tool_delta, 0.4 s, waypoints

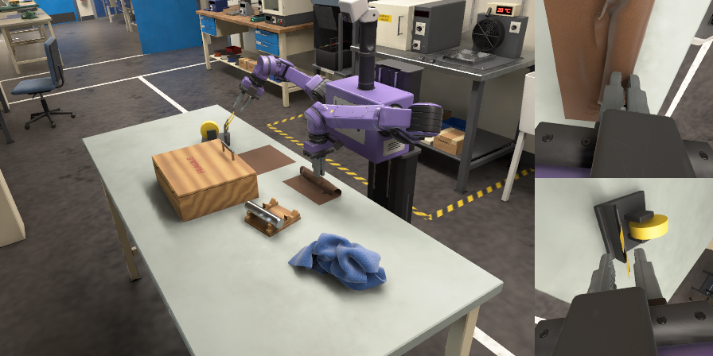R -165 605 1727, -62 78 -5, -78 -62 -7, 25. L 126 719 1315, -1 100 -1, 86 1 50, 8. Base. Camera 1644, -4 48 87, 100 8 0

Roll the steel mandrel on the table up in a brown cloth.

R501501500500500500500 L499488505499500500501 B500500500
